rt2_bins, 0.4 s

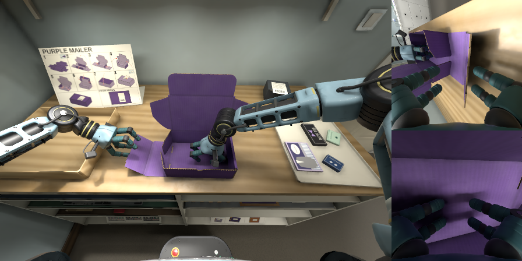R 421 -30 4, 1 25 -97, 1 97 25, 36, tips 19 -26 110, 19 26 111, -19 26 111, -19 -26 111. L 427 232 71, -2 -76 -66, 2 65 -76, 52, tips 19 34 117, 19 -35 117, -19 -34 118, -19 34 117. Base. Head 0 49. Camera 127 6 511, 66 0 -75, 0 -100 0

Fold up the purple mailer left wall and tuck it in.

0 128 129 129 128 128 128 149 128 128 128 128 128 128 128 128 128 128 127 127 128 127 118 137 128 128 184 128 120 121 128 138 121 128 137 122 128 118 122 128 128 128 128 128
